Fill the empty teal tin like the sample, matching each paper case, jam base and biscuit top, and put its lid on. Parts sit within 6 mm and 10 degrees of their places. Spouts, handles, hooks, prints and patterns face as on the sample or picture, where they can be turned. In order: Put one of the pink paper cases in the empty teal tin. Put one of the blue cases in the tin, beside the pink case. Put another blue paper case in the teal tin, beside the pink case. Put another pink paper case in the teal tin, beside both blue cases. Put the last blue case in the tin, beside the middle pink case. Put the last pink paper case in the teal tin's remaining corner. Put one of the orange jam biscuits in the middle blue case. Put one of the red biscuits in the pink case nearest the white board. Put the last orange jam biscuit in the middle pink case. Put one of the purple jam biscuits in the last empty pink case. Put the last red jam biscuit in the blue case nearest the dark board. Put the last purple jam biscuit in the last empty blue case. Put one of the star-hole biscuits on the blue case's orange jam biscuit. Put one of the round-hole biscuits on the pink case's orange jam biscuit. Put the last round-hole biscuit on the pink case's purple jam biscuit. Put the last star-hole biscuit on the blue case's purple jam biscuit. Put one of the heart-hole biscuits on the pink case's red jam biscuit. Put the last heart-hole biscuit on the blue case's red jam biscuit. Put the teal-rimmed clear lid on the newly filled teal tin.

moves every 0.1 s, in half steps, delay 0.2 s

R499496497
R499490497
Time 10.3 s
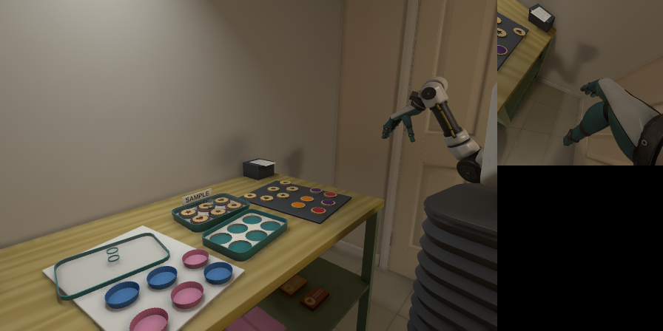C516 R656549523500600500447500585096t515488623i521606624m504606625r487607622l472604602e698567469

R499478497e505482497
R499462496e504464495
R499446496502500501500e502450494
R497440495e496448499
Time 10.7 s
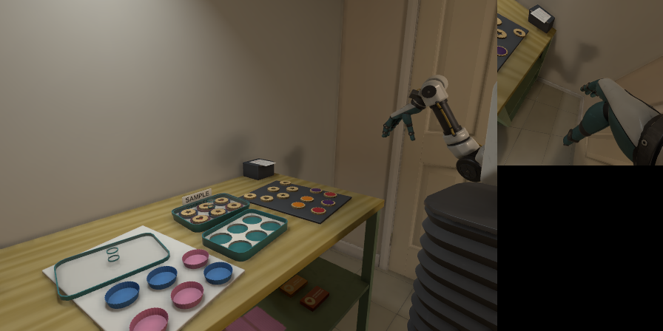C516 R656545523499600500448500585096t515488623i521606624m504606625r487607622l472604602e698563469

R497446497e496450499
R498452499e499454496
R498460499e504458493
R499458497e504458493
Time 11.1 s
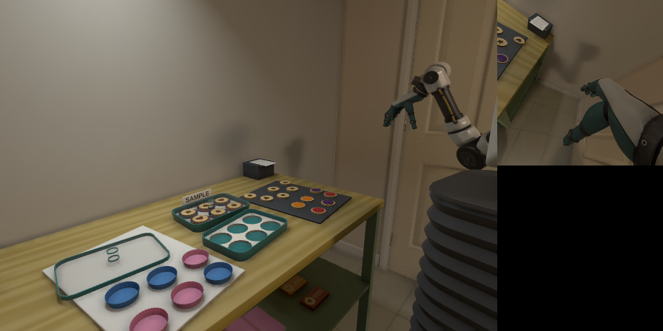C516 R656535523499600501447499585096t515488623i521606624m504606625r487607622l472604602e696553469

R499458497e504458495
R497460497e504460495
R497466497e507462492
R499478497e512472489
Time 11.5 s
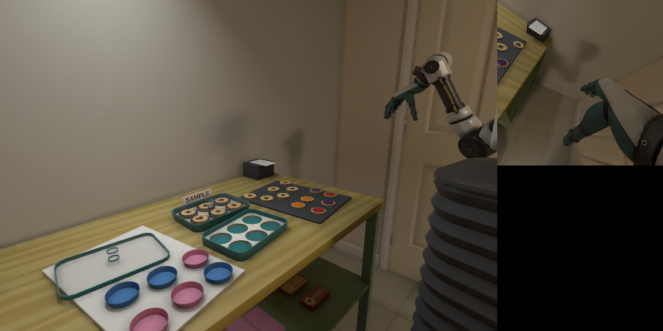C516 R656526523499600501448499585096t515488623i521606624m504606625r487607622l472604602e695544468

hold
hold
hold
hold
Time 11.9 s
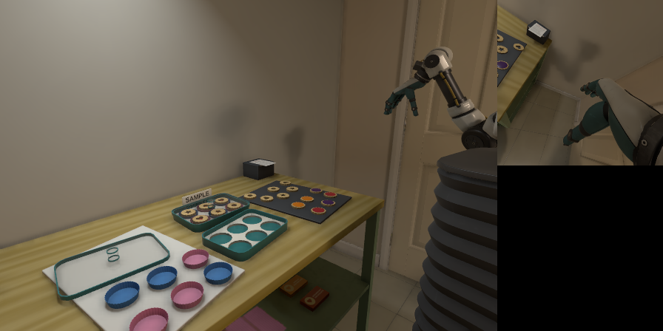C516 R656524523499600500447499585096t515488623i521606624m504606625r487607622l472604602e696541466

R497494497500500500500
hold
B500504505
B500510513
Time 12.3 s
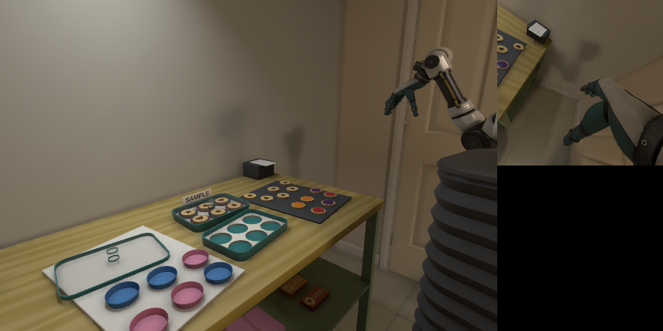C516 R656524523499600500447499585096t515488623i521606624m504606625r487607622l472604602e696541467

B500517523
B501524533
B501530542
B500536549
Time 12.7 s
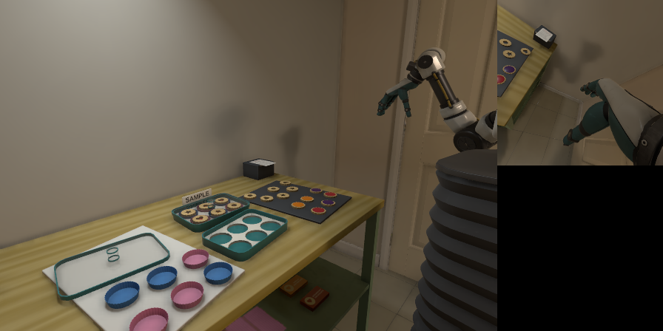C516 R641524520499600500442499581096t515488623i521606624m504606625r487607622l472604602e683541466

B499542556
B499547563
B499551569
B499553573
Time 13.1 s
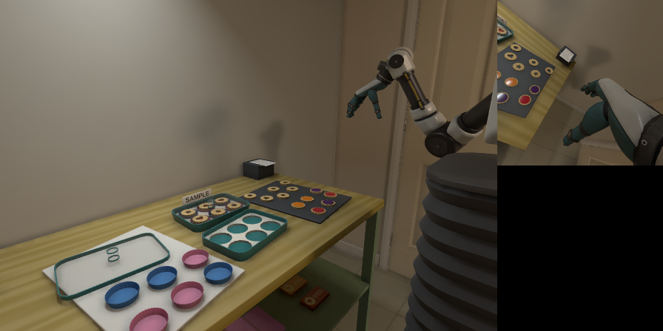C516 R602524507499600500429499570096t515488623i521606624m504606625r487607622l472604602e653541460

B499557578
B498558580
B498558579
B498558579
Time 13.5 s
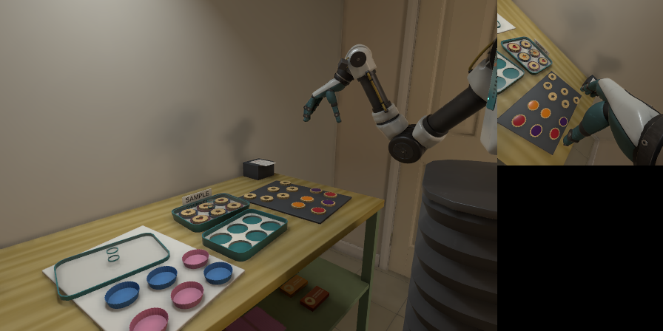C516 R554524478499600500415500552096t515488623i521606624m504606625r487607622l472604602e615541445

B498558579
R503496497 B498556577
B499553573
B499549567
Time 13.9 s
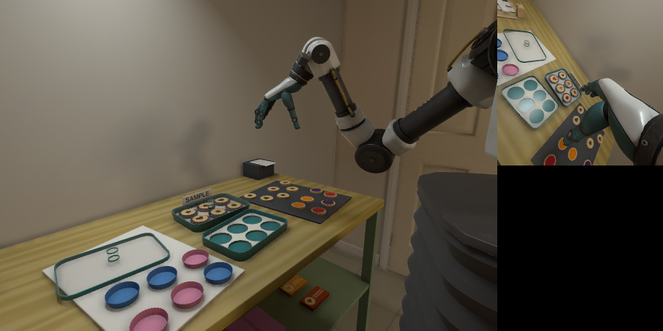C516 R513524437499600500405500530096t515488623i521606624m504606625r487607622l472604602e581541420

B499546562
B499540555
B500535548
B500529540
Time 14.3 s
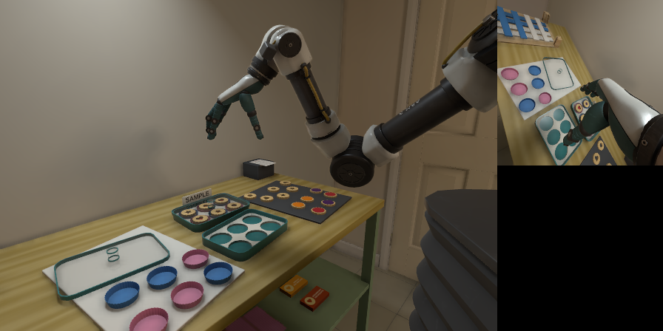C516 R488524398500600500401500512096t515488623i521606624m504606625r487607622l472604602e558541395

B500522530
B500516521
B501509512
hold
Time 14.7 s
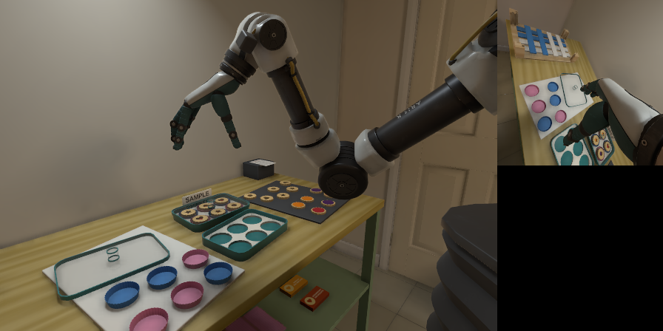C516 R479524376499600500400499502096t515488623i521606624m504606625r487607622l472604602e549541381

hold
hold
hold
hold
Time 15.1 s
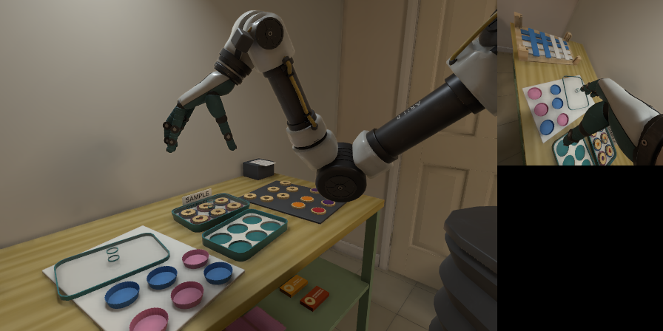C516 R478525376499600499400499501096t515488623i521606624m504606625r487607622l472604602e548541380

hold
hold
hold
hold
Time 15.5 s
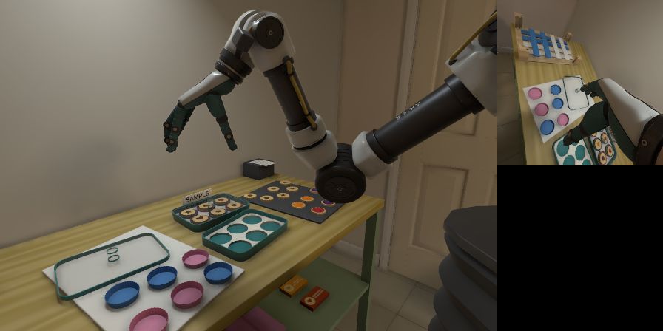C516 R478524375499600500400499501096t515488623i521606624m504606625r487607622l472604602e547541379

hold
hold
Ri499500500m500495500r500499500
Ri497500500m500471496r500482501l500495503
Ri495500500m501447477r501452490l503467506
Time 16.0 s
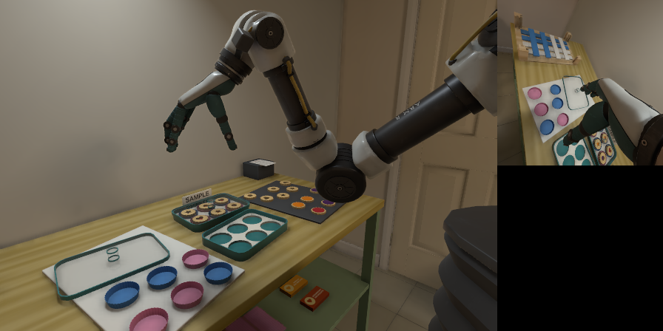C516 R478524375499600500400499501096t515488623i521606624m504606625r487607622l472604602e547541379

Ri495500500m502447460r502438461l507440489
Rm502469455r502456449l507443460
Rm501489471l502470455
Rm500499489r501498481l500496471
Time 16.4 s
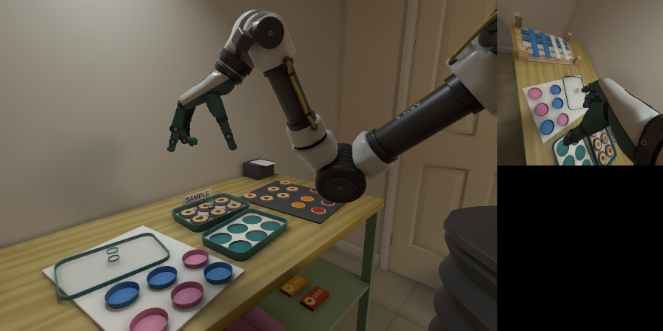C516 R478524375499600500400499501074t515488623i516605624m505548595r489547598l477555602e547541379

Rm500499497l501501489
Rr500500495l501500495
hold
R501498498500502500500
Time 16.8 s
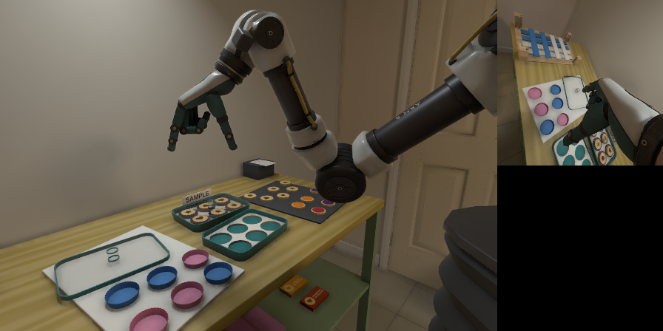C516 R478524375499600500400499501072t515488623i515605624m506544575r490540568l478539562e547541379

R495504503496510499500
R485512512492522497500
R476522519489534496500
R471532528487546496500
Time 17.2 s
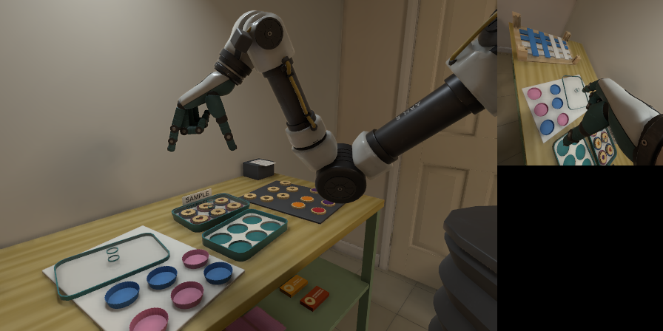C516 R477525376500600498400500506072t515488623i515605624m506543575r490540566l479539559e547542378

R468544533485558493500
R468556538485566493500
R470564538488570492500
R475572538494574492500
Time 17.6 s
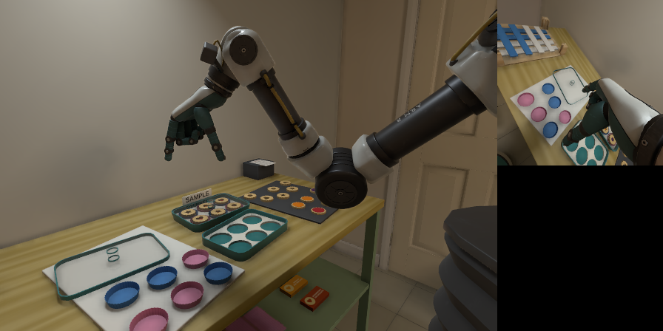C516 R471533382502599487409507540072t515488623i515605624m506543575r490540566l479539559e545543372

R481576536499574491500
R490576530505572491500
R495570526509566492500
R500564519515558492500
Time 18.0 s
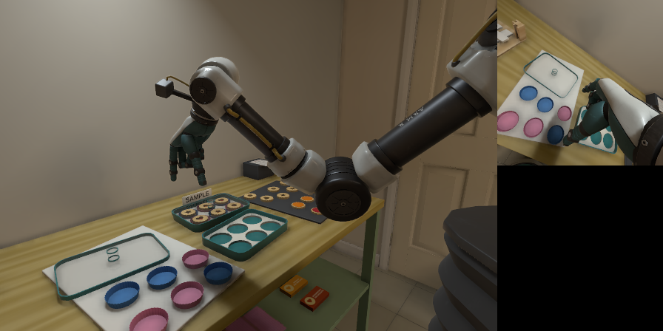C516 R466549390500598482441514579072t515488623i515605624m506543575r490540566l479539559e543546364

R502556511517550493500
R504546506516540495500
R504534501516530497500
R504524499513520498500
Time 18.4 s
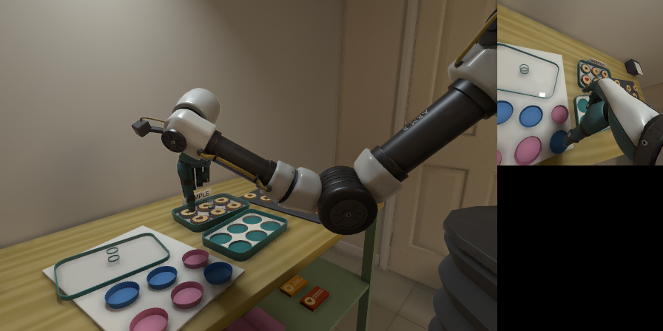C516 R465562395499600491477508597072t515488623i515605624m506543575r490540566l479539559e541547355

R503512497509512499500
R503504499504506499500
hold
hold
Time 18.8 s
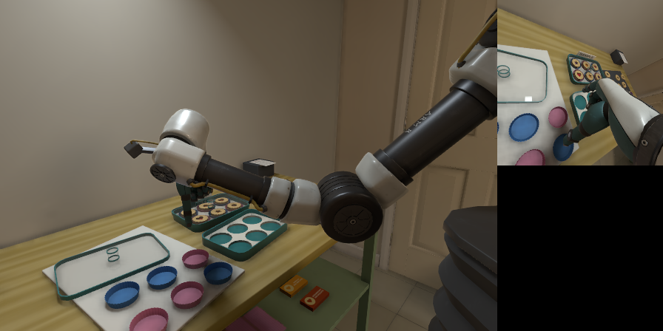C516 R466567395500600499490501600072t515488623i515605624m506543575r490540566l479539559e541548352

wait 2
R503494497
R504492495
hold
R503494497
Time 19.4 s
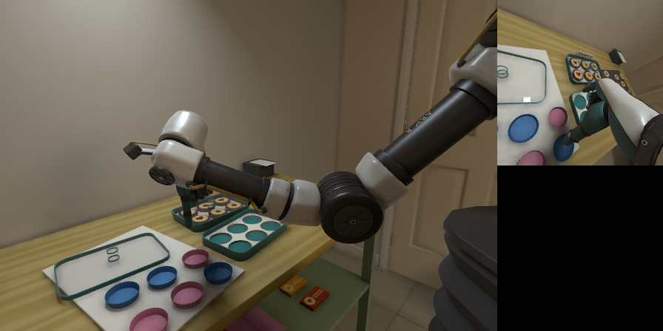C516 R466567395500600500490500600072t515488623i515605624m506543575r490540566l479539559e541548352

hold
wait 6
R503512499t500508502i500490502
R503530499t500512502
R503554497t500508501i500491501
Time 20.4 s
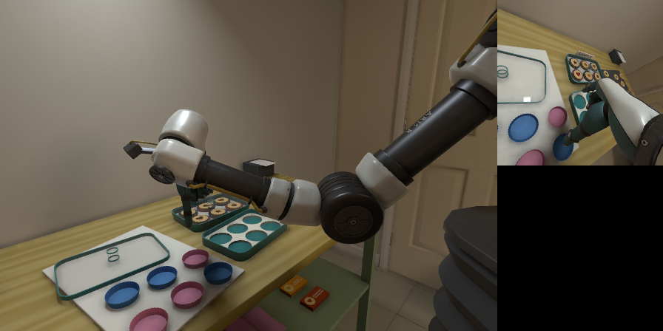C516 R466567395500600500490500600071t515488623i515605624m506543575r490540566l479539559e541548352

R501568496t500504500i500495500
R503578499502500501500t500502500i500496500
R503572499t500503500i500498500
R503558499t500502500i500497500
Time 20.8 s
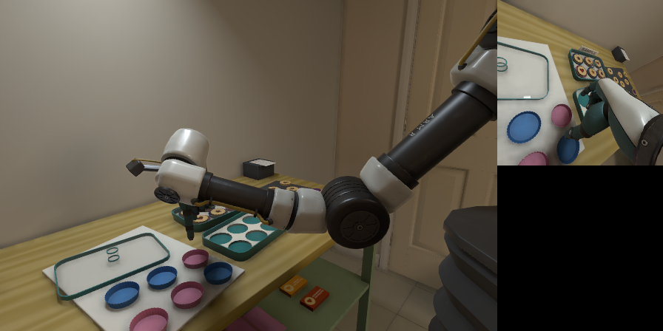C516 R466580395500600500490500600055t515498625i515593625m506543575r490540566l479539559e545551351

R501536498t500510501i500489501m500500498r500500498l500500499
R503518499t500502500i500497500m500500499r501500500l501500500
Rt500500499i500503500r500500501
Rm500500501r500500501l500500501
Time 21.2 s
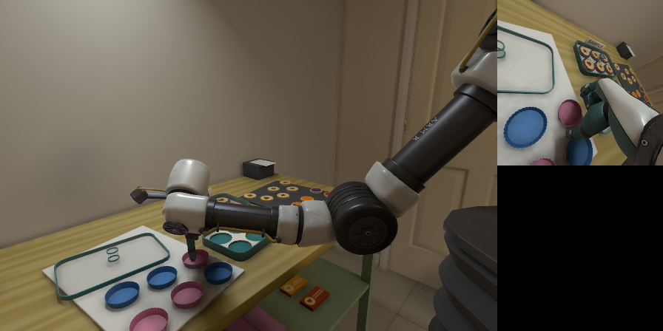C516 R466591395500600500490500600045t515504625i515586626m506543574r490540565l479539559e546552350

hold
hold
R503504497
R503512497
